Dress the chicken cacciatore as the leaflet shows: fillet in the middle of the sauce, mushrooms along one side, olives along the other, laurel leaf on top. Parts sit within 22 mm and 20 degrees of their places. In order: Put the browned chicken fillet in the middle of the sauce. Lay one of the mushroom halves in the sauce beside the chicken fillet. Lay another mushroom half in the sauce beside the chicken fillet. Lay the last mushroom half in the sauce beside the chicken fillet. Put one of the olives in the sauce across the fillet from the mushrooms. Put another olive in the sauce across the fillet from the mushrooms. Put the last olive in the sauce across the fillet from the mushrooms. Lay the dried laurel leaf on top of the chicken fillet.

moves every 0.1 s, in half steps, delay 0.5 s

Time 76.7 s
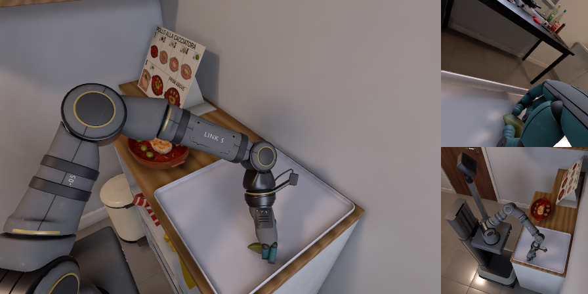C539 R526632322512599499493500400008t514524590i515553591m505537560e449553336

R501492497
R501482497
R502474499m500500499
R500466500500498500500
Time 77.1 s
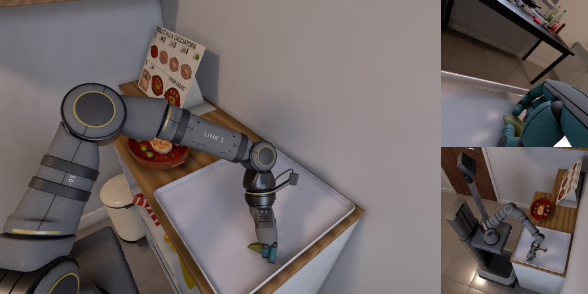C539 R526632322512599499493500400008t515524590i515552591m505537557e449553336

R500456500500496500500
R490446509500484500500m500500499
R472442530500466500500t500503498
R448448554500450500500m500501499
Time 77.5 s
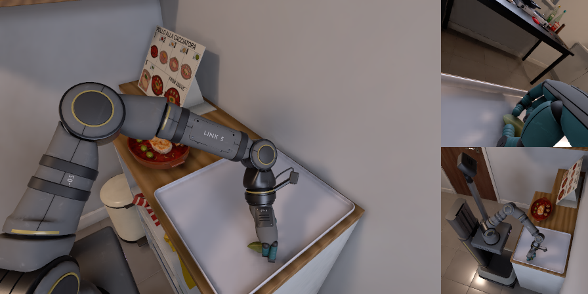C539 R526630322512599499494500400008t515524591i515552591m505537557e448552335

R426460578498440501500
R413472590498436501500t500502499
R408480596499436503500i501497499
R407484598501436502500
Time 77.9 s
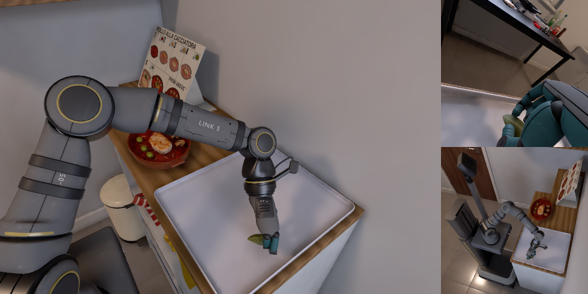C539 R523620325513599501506500400008t515524591i515552591m505537555e444547332

R407488598501438502500t500501499
R405488599500436500500i500498499
R407488598500438500500m500499501
R407488598501436502500
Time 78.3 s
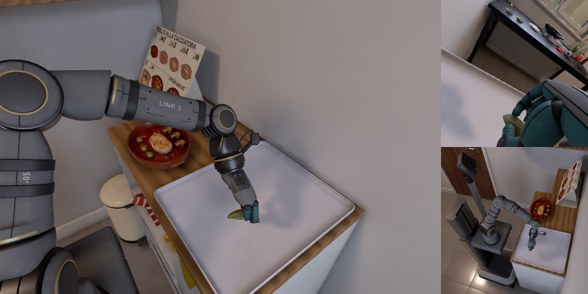C539 R508615341511599505543500410008t515524591i515552591m505538555e429539324

R407488598501436502500
R407486598501436502500m500500501
R407486600500436500500
R407486600500438500500
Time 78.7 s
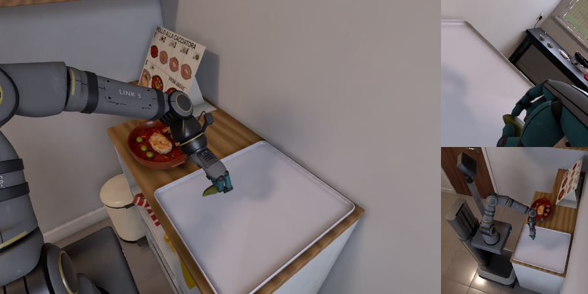C539 R494613357509599508570499429008t515524590i515552592m505538555e421535316

R407486600501436502500
R407486598501436502500
R407488598501436502500
R409488597501436502500
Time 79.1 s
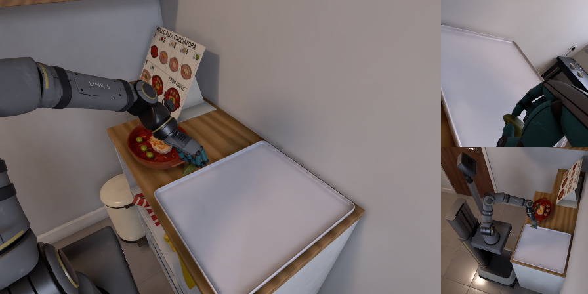C539 R475611377505599511594499465008t515524590i515552591m505537556e417534313

R411488597503436501500
R417486591503436501500
R425488582503438501500
R442490564503446501500
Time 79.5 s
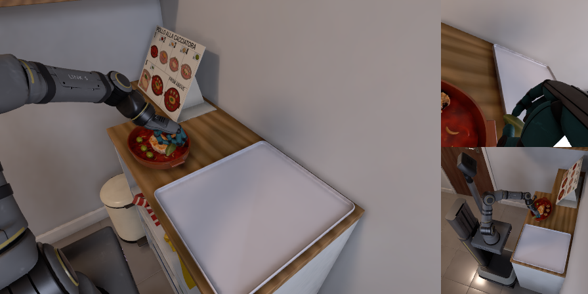C539 R458608394500599511600500503008t515524590i515552591m505537556e415535313

R468494537
hold
R501498502500496500500
hold
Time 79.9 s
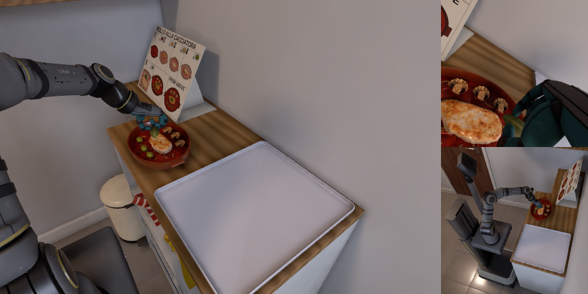C539 R444606410495599510592500540008t515524590i515552591m505537556e414537317

hold
hold
R515528514501500502500
R525554528
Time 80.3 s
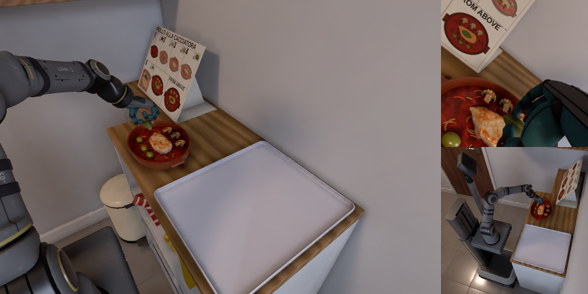C539 R441606413494599510587500549008t515524590i515552591m505537556e415538318

R528574529
R521572521
R511562509
R506548505
R503530501i500499500
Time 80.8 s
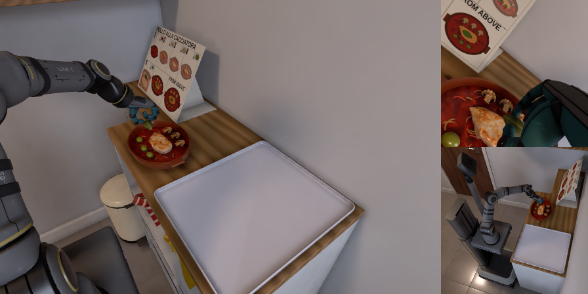C539 R443610415494599510587500550007t515524590i515552591m505537556e415540321

R502516499t500499500i500501500
Rt500498500i500502500
Rt500497500i500503500
Rt499496500i499505500m500500501
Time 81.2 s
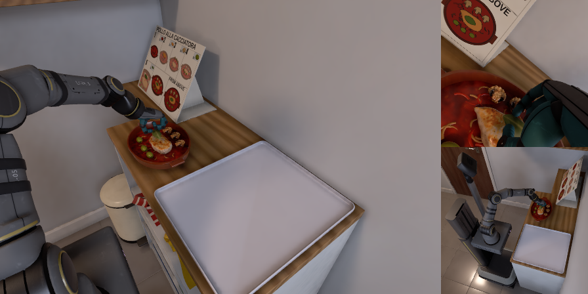C539 R445621418494599510587500549007t515524590i515552591m505537556e414545327

Rt499494500i499508500m500500503
Rm500500504
Rm500500504
Rm500500503
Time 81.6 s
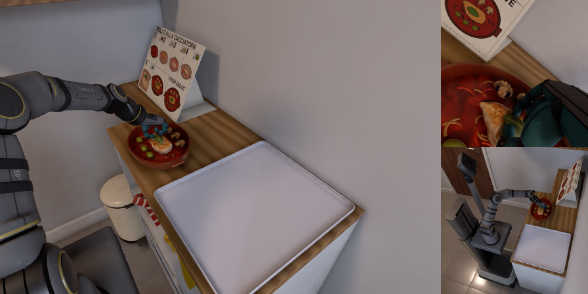C539 R445624418494599510587500550009t515523590i515553591m505537556e414545327

R501500497
Re516492499
Rm500500501e529488499
R504492499
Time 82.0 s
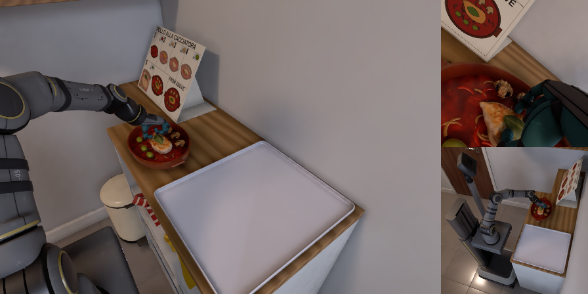C539 R445624418494599510587500550019t514517590i514561592m505537560e414545327

R504474499e525486492
R499452498506500498500e511480480
R493434490521504487500e484470457
R478428475537506478500
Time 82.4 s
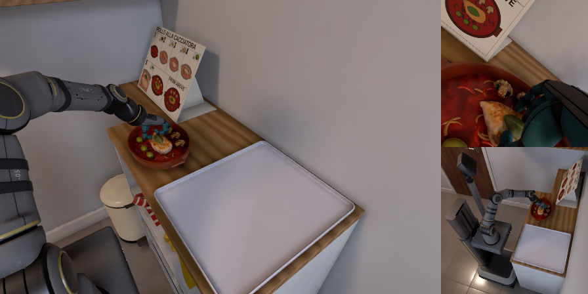C539 R445624418494599510587500549020t514517590i514562591m505537562e416544327

R455438449542506474500
R437452425537504478500
R436460409522502483500
R448458401505502490500
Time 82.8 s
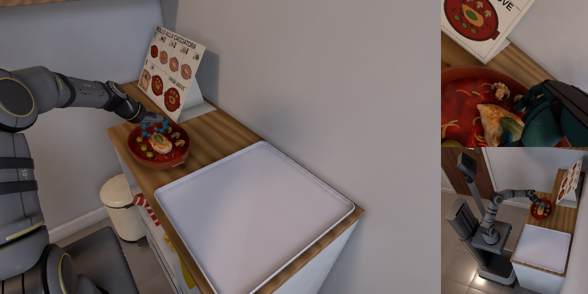C539 R445619418495599512587499549020t514517590i514562591m505537562e418541324

R469454401484502501500
R491450409463502509500
R517450428443500518500
R530454449439496519500
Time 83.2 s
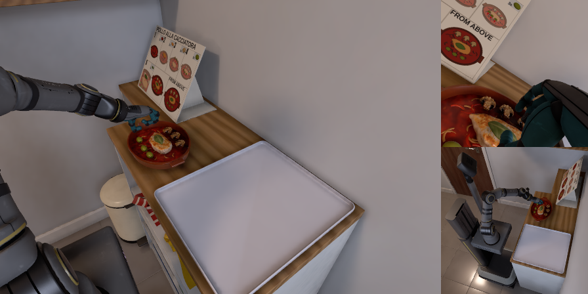C539 R436607408510593535586474544020t514517590i514562591m505537562e409535308

R527470471455496516500
hold
hold
R501498497
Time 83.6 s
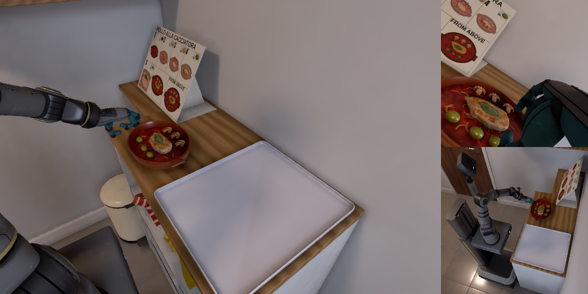C539 R432599392507598520587484546020t514517590i514562591m505537562e422528297

hold
hold
hold
hold
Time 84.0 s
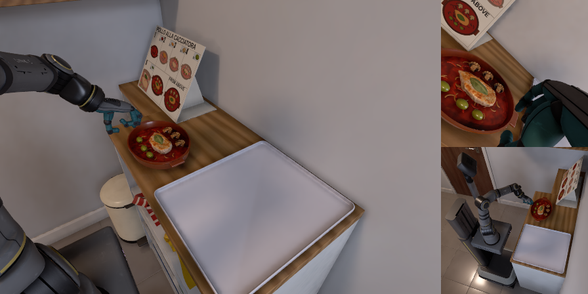C539 R435596388500600501587499549020t514517590i514562591m505537562e425527297

hold
hold
hold
hold
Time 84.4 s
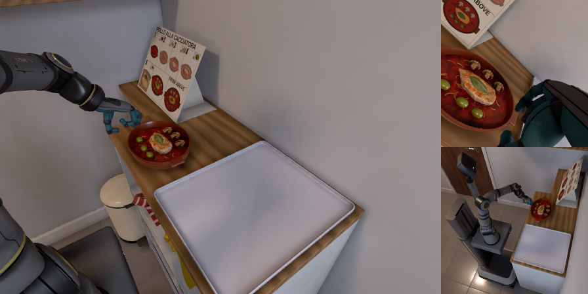C539 R435596388500600501587500549020t514517590i514562591m505537562e425527297

hold
hold
hold
hold
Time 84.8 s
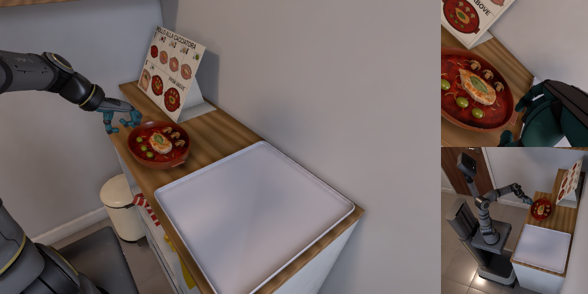C539 R435596388500600501587500549020t514517590i514562591m505537562e425527297

done
